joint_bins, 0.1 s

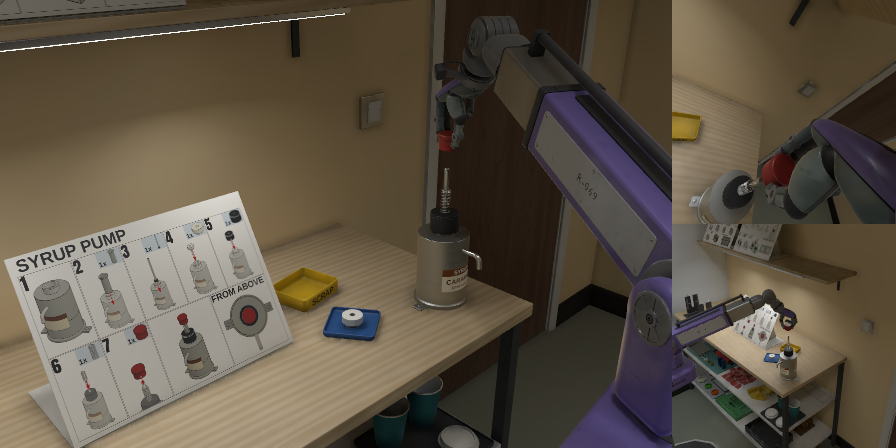R joints 34 110 109 1 -73 -2, 614 -356 344, 0 0 -100, 85 -53 0, 30, tips 15 22 122, 24 68 123, 6 67 123, -8 28 67, -17 30 58. Torso joints 707. Base. Camera -47 709 697, 61 -69 -39, -75 -66 -1

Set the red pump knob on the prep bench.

128 128 128 128 128 128 42 128 128 128 128 128 128 128 128 128 128 128 128 128 128 128 128 128 128 128
